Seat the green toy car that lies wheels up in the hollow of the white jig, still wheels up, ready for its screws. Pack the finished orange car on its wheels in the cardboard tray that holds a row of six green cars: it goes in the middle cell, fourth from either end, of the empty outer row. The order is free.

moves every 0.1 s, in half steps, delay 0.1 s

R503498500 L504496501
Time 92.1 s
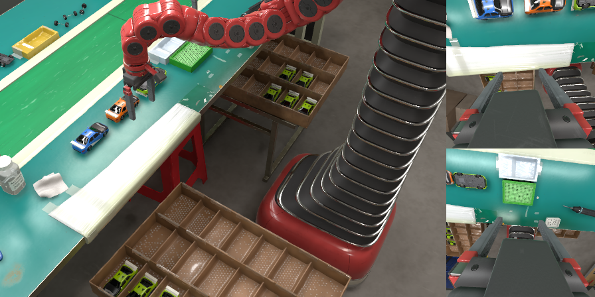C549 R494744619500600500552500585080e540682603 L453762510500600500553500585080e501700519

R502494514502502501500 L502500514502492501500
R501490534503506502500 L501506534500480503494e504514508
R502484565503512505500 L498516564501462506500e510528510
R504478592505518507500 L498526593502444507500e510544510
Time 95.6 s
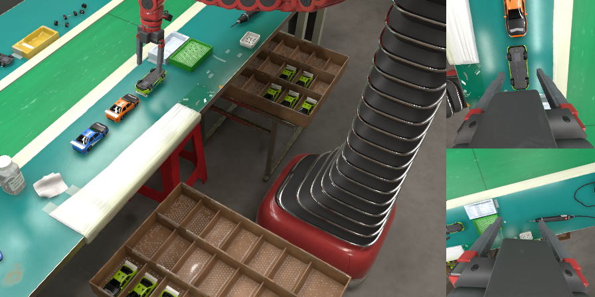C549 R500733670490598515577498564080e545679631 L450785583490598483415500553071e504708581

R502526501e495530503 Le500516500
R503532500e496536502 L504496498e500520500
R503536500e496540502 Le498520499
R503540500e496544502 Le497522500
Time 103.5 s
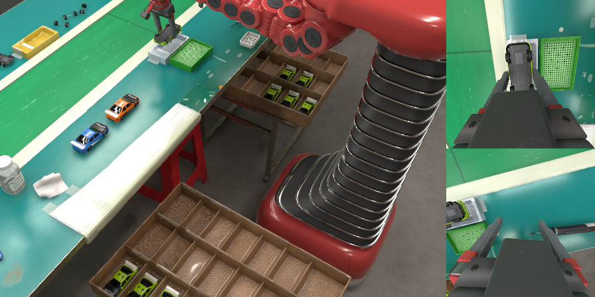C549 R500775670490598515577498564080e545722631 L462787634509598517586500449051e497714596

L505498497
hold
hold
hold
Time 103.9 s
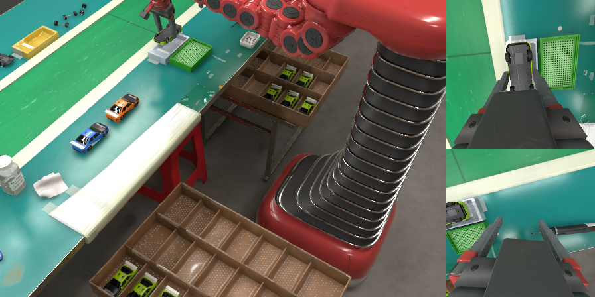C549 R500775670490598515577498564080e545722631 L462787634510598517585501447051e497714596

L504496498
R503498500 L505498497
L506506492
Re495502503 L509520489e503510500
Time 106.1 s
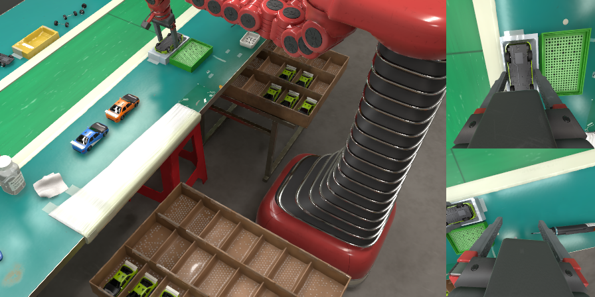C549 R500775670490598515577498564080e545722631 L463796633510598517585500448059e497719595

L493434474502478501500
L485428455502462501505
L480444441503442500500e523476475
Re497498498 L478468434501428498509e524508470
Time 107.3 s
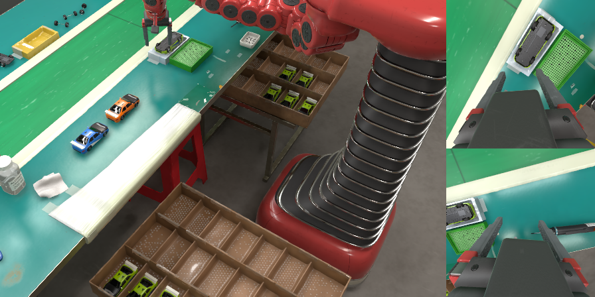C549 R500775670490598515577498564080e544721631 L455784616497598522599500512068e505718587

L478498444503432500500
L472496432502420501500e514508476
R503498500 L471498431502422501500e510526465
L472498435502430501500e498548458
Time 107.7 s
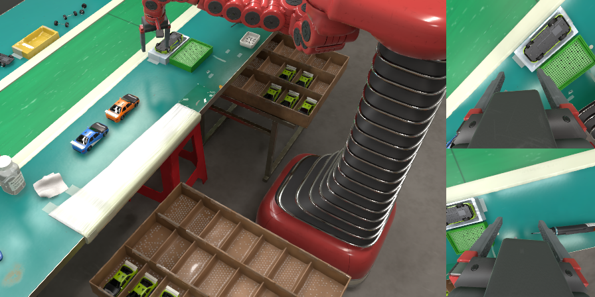C549 R500775670490598515577498564080e544721631 L452784609491597521591500541072e507718584

L477498441502438501500e489560446
L477500441500436503500e486564440
L478502434502430501500e483552441
L476504427502422501500e482542445
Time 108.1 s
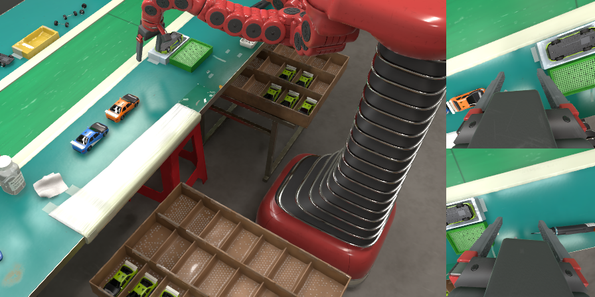C549 R500775670490598515577498564080e544721631 L447783599482597517569500573072e507726576

L472502422502418501500e480532451
L472504422500414503500e479532458
L471502421500414503500e476526466
L474504421500414503500e481514485
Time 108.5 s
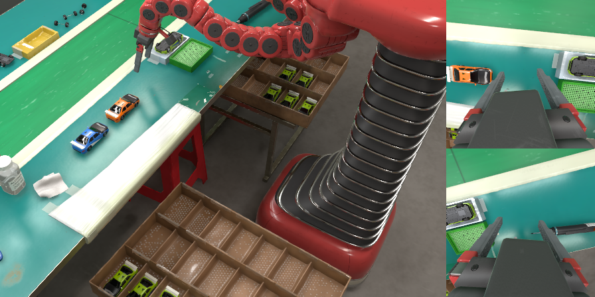C549 R500775670490598515577498564080e544721631 L442784586475597507530500595072e504732568

L472500419502414504500
L474500421502414504500
L475502419500414503500e480474528
L478504419499416502500e476470527
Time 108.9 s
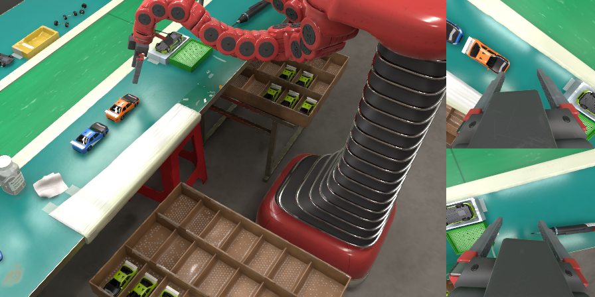C549 R500775670490598515577498564080e544721631 L437785574473596495481499598072e502733566

L478502419498416503500e470454532
L478502424496420502500e461448523
R503498500 L482500430496424502500
L485498442496436502500
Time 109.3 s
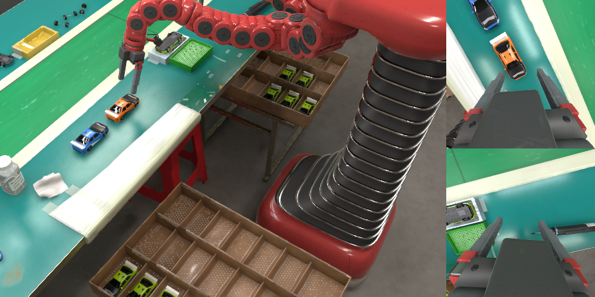C549 R500775670490598515577498564080e544721631 L433787560478596483437500578072e497726570

L489498453498448503500
L492496468498466503500
hold
hold
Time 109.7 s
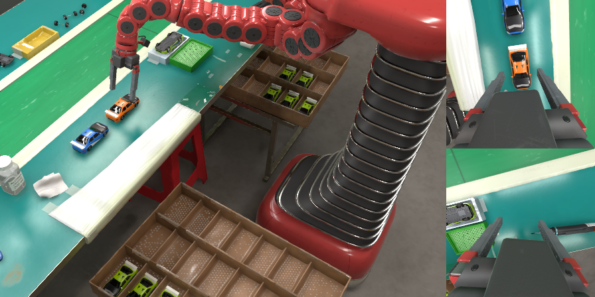C549 R500775670490598515577498564080e544722631 L430787552484596475416500554072e491722569

hold
hold
L501516498500502500500
L501532496500504500500
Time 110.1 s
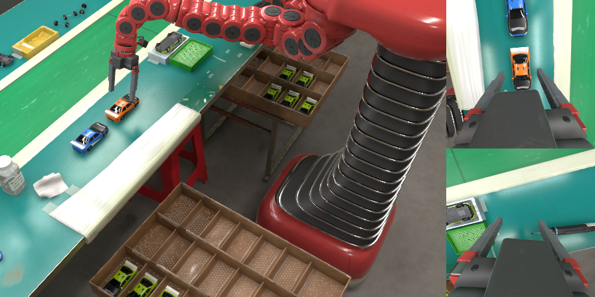C549 R500775670490598515577498564080e544722631 L430787551485595474414500552072e491722569

L501546493
L498546493
L499544494
L499540494
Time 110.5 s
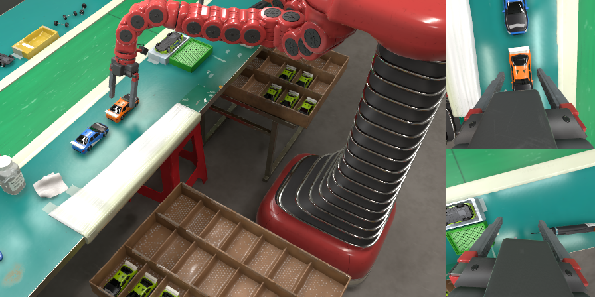C549 R500775670490598515577498564080e544722631 L430794550485595474415500553072e490725568

L501528496502500501500
hold
hold
L503498500500500500460
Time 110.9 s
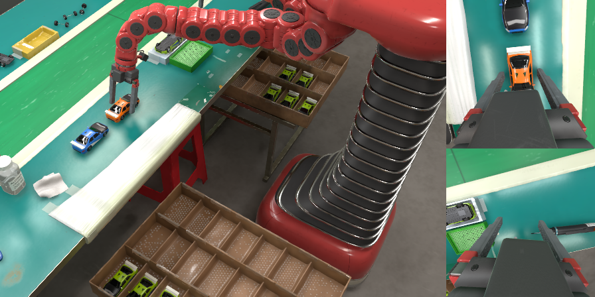C549 R500775670490598515577498564080e544722631 L429799549484596475415500553072e490727567

L503496500500500500460
L503496500500500500460
L503496500500500500460
L503496500500500500490
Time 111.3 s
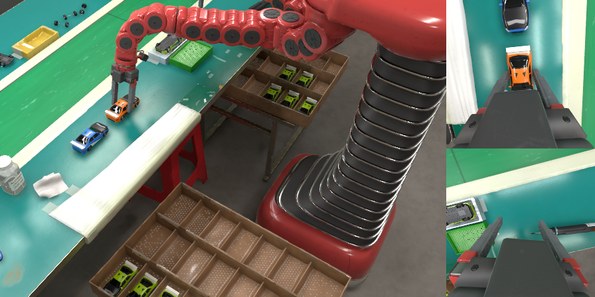C549 R500775670490598515577498564080e544722631 L429799549484596475415500553053e490727567

L503496500500500500490
L503496500500500500490
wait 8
L503494500
Le499522492
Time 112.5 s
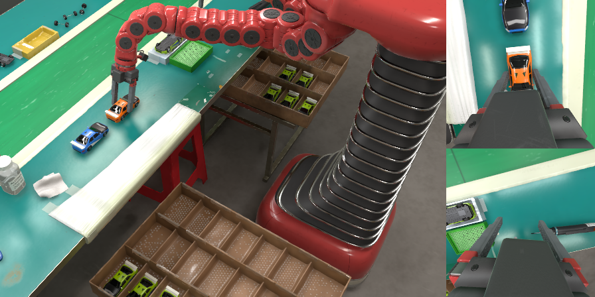C549 R500775670490598515577498564080e544722631 L429799549485596475415500553053e490727567

Le501534486
Le498544483
Le495542481
Le495540478
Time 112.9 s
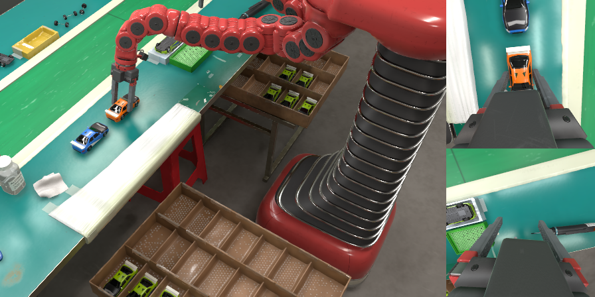C549 R500775670490598515577498564080e544721631 L429798549485596475415500553053e490732565

L503500500500500500500
Le495526483
hold
L503496500e493520487
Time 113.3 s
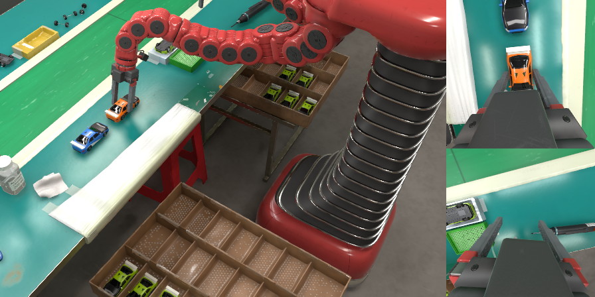C549 R500775670490598515577498564080e544721631 L429799549484595475415500553053e489738562

Le493516489
hold
hold
Le494506495
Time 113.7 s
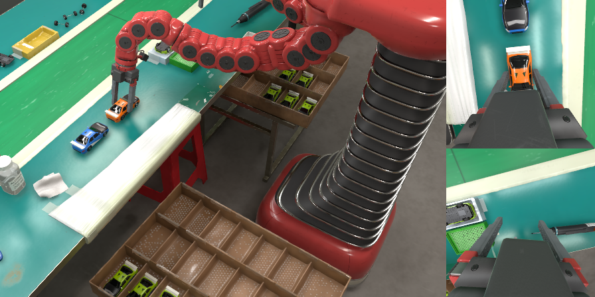C549 R500775670490598515577498564080e544721631 L429799549484596475415500553053e488741560

hold
hold
hold
hold
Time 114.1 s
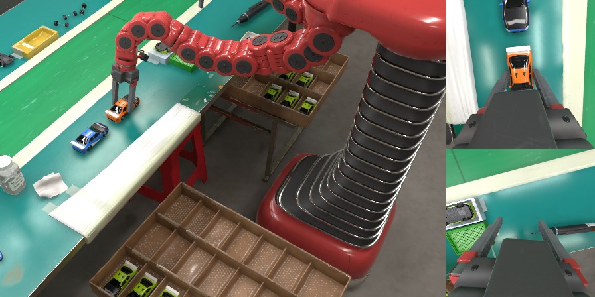C549 R500775670490598515577498564080e544721631 L429799549485596475415500553053e488742559

hold
Le498498493
hold
hold
R503498500 Le497488490
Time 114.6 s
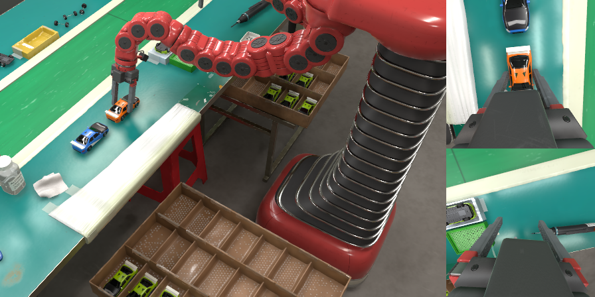C549 R500775670490598515577498564080e544721631 L429799549485595475415500553053e488743559

L502496501
R503498500 Le498482486
Le498482486
Le499478482
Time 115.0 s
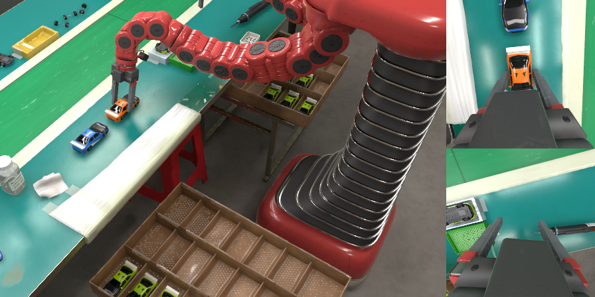C549 R500775670490598515577498564080e544721631 L429799549484595475415500553053e488741558

Le501480483
Le499478482
L504496501e496474479
Le497470478
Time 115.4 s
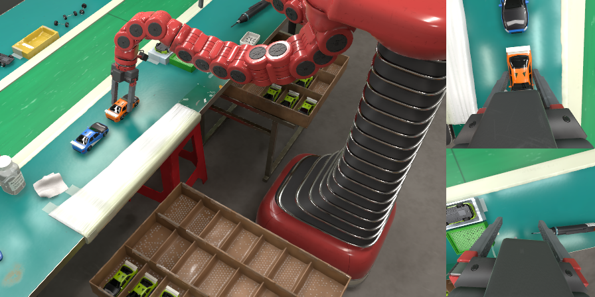C549 R500775670490598515577498564080e544721631 L429799549484595475415500553053e488738555

L503478500e496458476
L503456500e495444478
L510430485e497430465
L517416465e505438458
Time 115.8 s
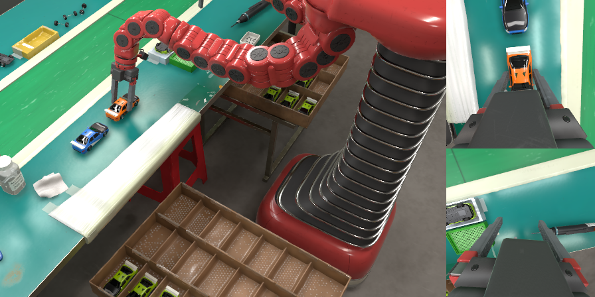C549 R500775670490598515577498564080e544721631 L429797549484595475415500553053e487732551

L530428430e520462439
L542456398e537492424
L549482383e545512421
L546492384500502500500e545536446
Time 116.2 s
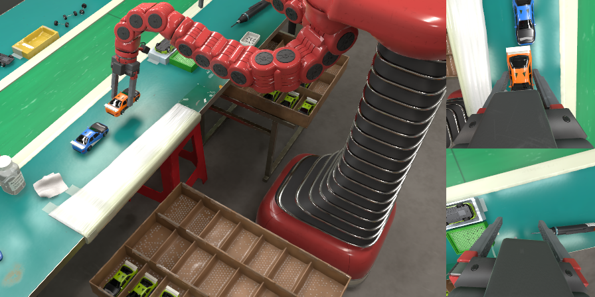C549 R500775670490598515577498564080e544721631 L432785540483595475415499553053e491725542

L544494392e540552485
L551502387e534564512
L560508376e529560518
R503498500 L573514366e527550508
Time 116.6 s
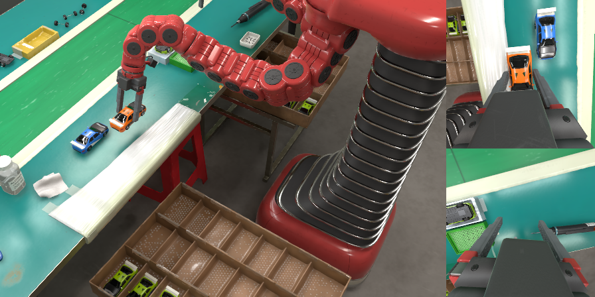C549 R500775670490598515577498564080e544721631 L439784523482595477417497555053e498732536

L581514365e520540498
L586516369e516538490
L586520375e510536477
L590534383498500496500e511546470
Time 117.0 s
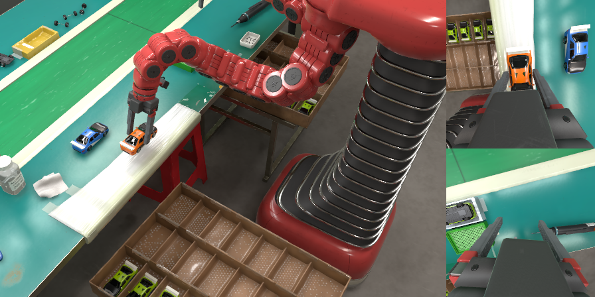C549 R500775670490598515577498564080e545721631 L450786501482596477416497554053e503739536

R502498501 L592544389e514552466
L597562403
L598576417497500498500
L599586430
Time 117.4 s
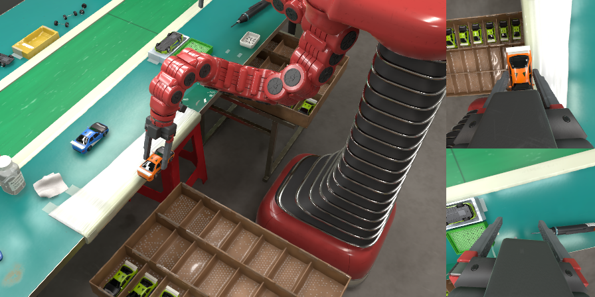C549 R500775670490598515577498564080e544722631 L464793482482596477416498555053e506747531

L600594441497500498500
L599598448
L604600455
L608600463e560564499
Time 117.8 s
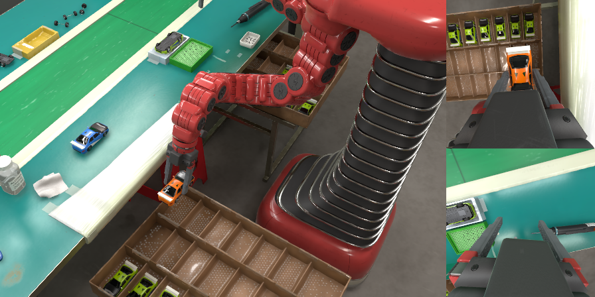C549 R500775670490598515577498564080e544722631 L479808472483595476416498555053e513758529

L610598470
L613596480498502499500
L614596485
L617594491
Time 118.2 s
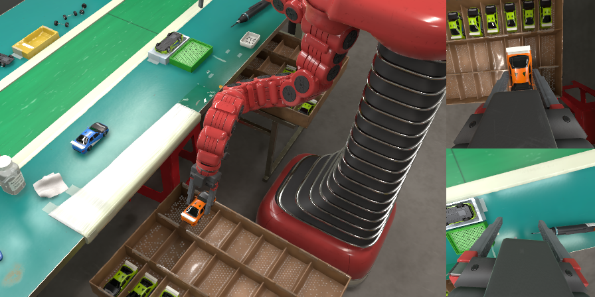C549 R500775670490598515577498564080e544721631 L496825466483595476417499555053e523768528

L619592495
L612586497e560548511
L602580499
L586566501
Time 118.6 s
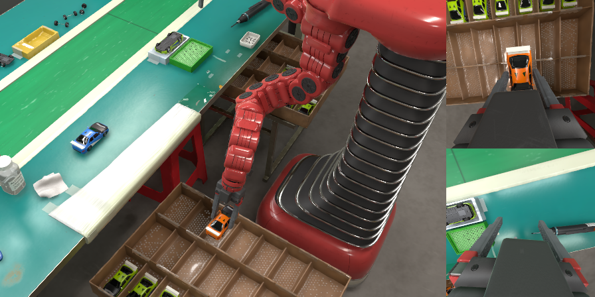C549 R500775670490598515577498564080e544721631 L514840464482595475417499556053e534778530

L564546500
L542528502
hold
hold
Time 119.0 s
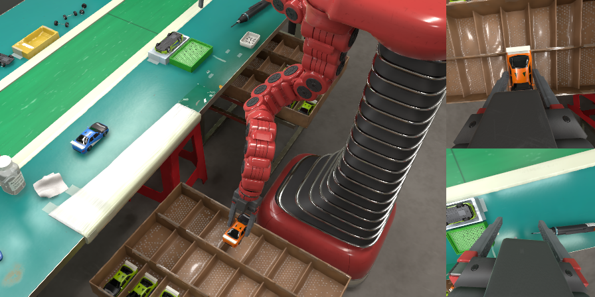C549 R500775670490598515577498564080e544721631 L526850465483595475417499556053e541783530

R503498500
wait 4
L500498500
hold
hold
L503518502
L508542506
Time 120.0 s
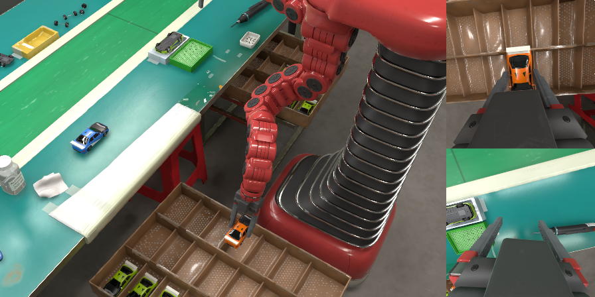C549 R500775670490598515577498564080e544721631 L526851464483595475417500556053e541784530

L508566509
L510578510500500500500
L508582509e510534500
L505578504
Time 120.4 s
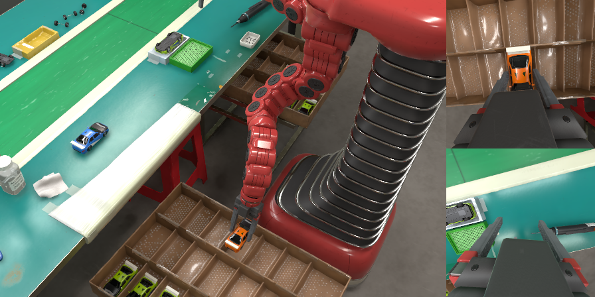C549 R500775670490598515577498564080e544721631 L527860465484596476417500556053e543788531

L503564502
L502552501
L502542501
L502538501
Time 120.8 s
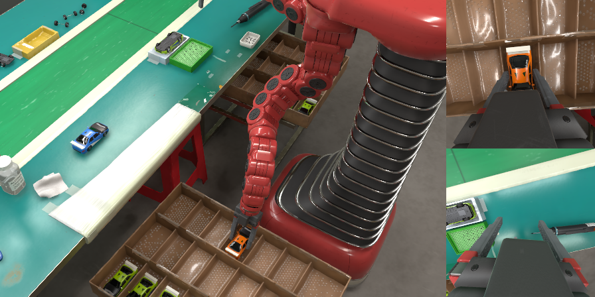C549 R500775670490598515577498564080e544721631 L528872466484596476417500556053e544793530

L503526500
L502516501
L502506501
L502502501500500500510
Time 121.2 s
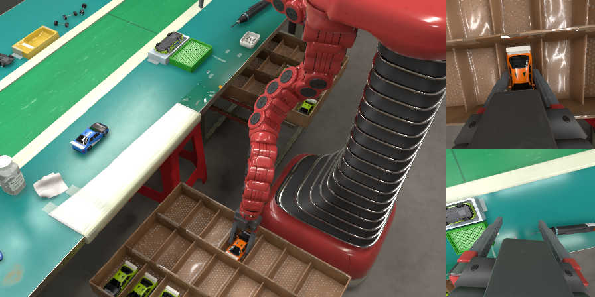C549 R500775670490598515577498564080e544721631 L528878466484596476417500556053e546796529

L503500500500500500504
hold
hold
hold
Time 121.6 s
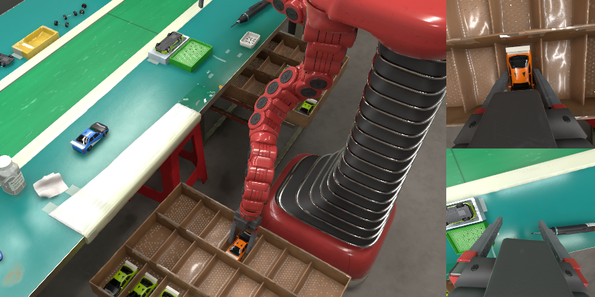C549 R500775670490598515577498564080e544721631 L528878466483596476417500556057e546796529

hold
L503486500
L503472500
L503456500
L503448500e487472507
L501432498e482464506
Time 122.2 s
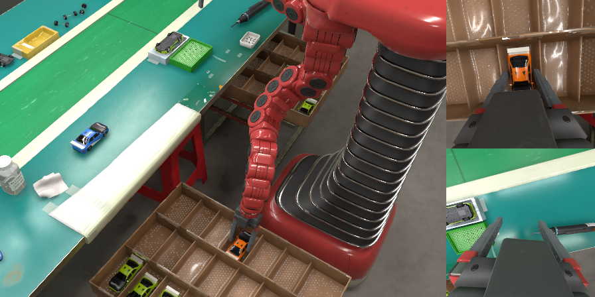C549 R500775670490598515577498564080e544721631 L528874466483596476417500556057e545795530

L500416497500500500515e481456508
L500404500e483452509
L503400500500500500523
L500412500
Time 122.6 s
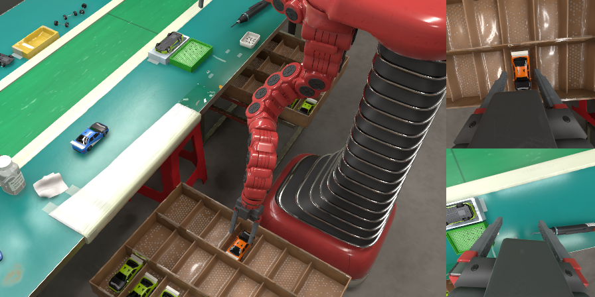C549 R500775670490598515577498564080e544722631 L528860466483595475417500556067e543788531

L499432502
L499458502
hold
hold
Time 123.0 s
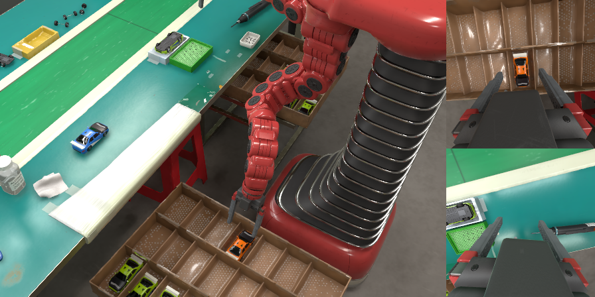C549 R500775670490598515577498564080e544722631 L528850466483595475417500556080e542783532

hold
hold
hold
hold
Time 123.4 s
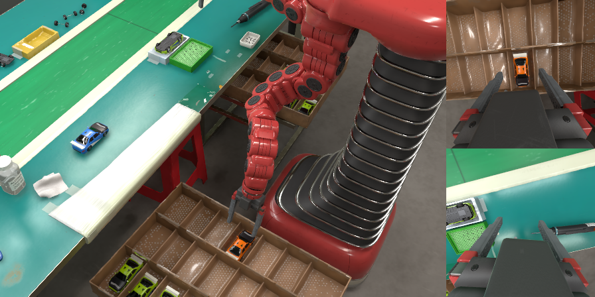C549 R500775670490598515577498564080e544722631 L528849466483595475417500556080e542783532

hold
hold
hold
hold
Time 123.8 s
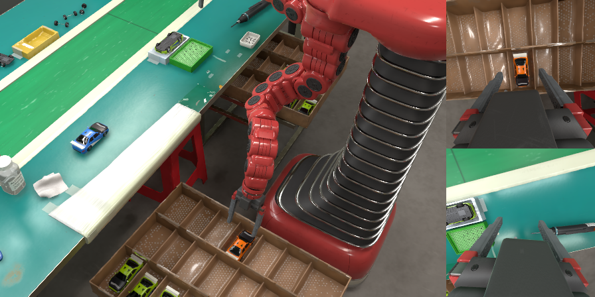C549 R500775670490598515577498564080e544722631 L528849466483595475417500556080e542783532

done
